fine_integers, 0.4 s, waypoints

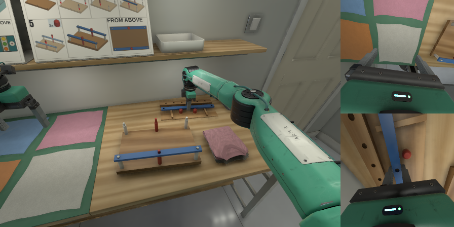R 831 -198 25, 1 0 -100, -100 1 -1, 23. L 528 403 220, 0 0 -100, 1 -100 0, 110. Base. Head -7 38. Camera 142 -9 527, 78 -9 -62, -12 -99 0
83130,-19783,2539,-22010,22305,-73,2327,52848,40321,22045,31374,84,24,11000,0,0,0,-1180,6584

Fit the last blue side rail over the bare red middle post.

82954,-19718,4439,-22005,22288,-129,29,52849,40334,22041,31378,87,24,11000,-1,3,0,-1179,6581
